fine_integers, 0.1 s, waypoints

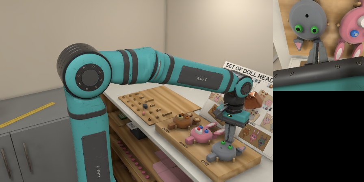R 576 55 84, 0 0 -100, -46 89 0, 5. Base. Camera -10 -617 666, 28 87 -41, 95 -32 -3
57583,5455,8407,7511,-30469,25,507,0,0,0

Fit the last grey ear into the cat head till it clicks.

57592,5498,8424,7647,-30506,8,207,17,25,-3
